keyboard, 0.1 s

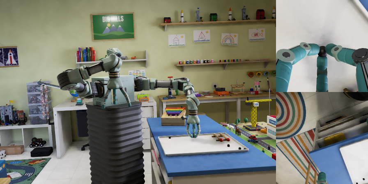R -136 226 1443, 0 100 0, 77 0 64, 142, tips 0 -82 147, 71 41 147, -71 41 147. L 366 523 1762, 0 100 -1, 27 0 96, 11, tips 0 15 146, 12 -6 146, -11 -6 146. Base. Camera 557, -1 11 99, 100 5 0

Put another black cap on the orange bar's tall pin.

L> d1 r4 w23 x11
